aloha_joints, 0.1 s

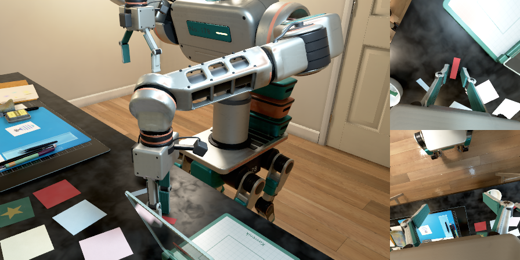R joints 139 10 -96 97 -94 106 -129, 495 7 979, 0 0 -100, 0 100 0, 144. L joints -62 141 68 69 130 -92 -7, 722 379 769, 0 0 -100, 88 48 0, 35. Torso joints 154. Camera 1064 839 1244, -63 -65 -43, -72 69 1
[-1.089, 2.452, 1.182, 1.199, 2.273, -1.613, -0.124, 0.25, 2.421, 0.183, -1.669, 1.686, -1.638, 1.842, -2.259, 1.00, 0.154]

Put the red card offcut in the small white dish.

[-1.078, 2.461, 1.135, 1.199, 2.276, -1.566, -0.145, 0.00, 2.419, 0.181, -1.671, 1.681, -1.638, 1.842, -2.262, 1.00, 0.154]
